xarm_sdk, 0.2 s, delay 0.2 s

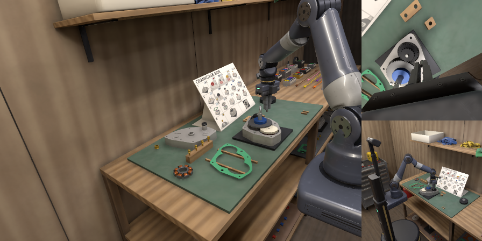R 452 -277 130, 0 -1 -100, -32 -95 1, 9. Base. Camera -8 766 581, 66 -64 -40, -73 -67 -13
arm.set_servo_cartesian([451.6, -276.9, 130.3, 179.6, -0.4, -18.8])
arm.set_gripper_position(67)
base.move(0.0, 0.0, 0.0)

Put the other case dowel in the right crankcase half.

arm.set_servo_cartesian([436.9, -269.5, 106.0, 180.1, -0.2, -15.8])
arm.set_gripper_position(50)
